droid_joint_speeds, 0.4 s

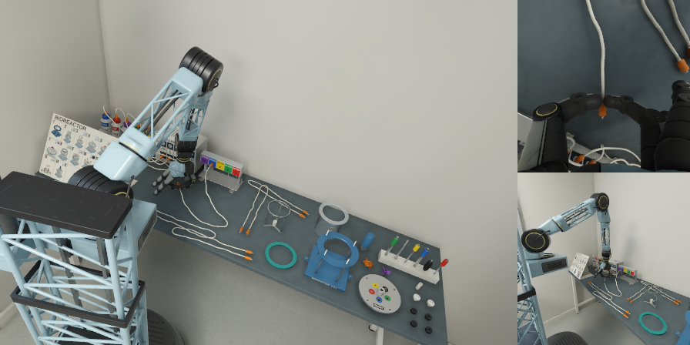R joints 24 54 20 115 -42 20 -91, 616 -54 849, -3 6 -100, -50 86 7, 0, tips 0 -14 158, 30 117 164, 0 9 160, -30 116 164. Torso joints 649. Base. Camera -588 -432 2015, 78 1 -62, 15 -97 17

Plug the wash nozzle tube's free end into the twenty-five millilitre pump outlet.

[0.07, -0.11, 0.10, 0.04, 0.06, 0.09, -0.03, 1.00, 0.000, 0.000, 0.000, 0.000, 0.000, 0.000, 0.000, 0.000, 0.000, 0.000, 0.000, 0.000, 0.000, 0.000, 0.000, 0.000]
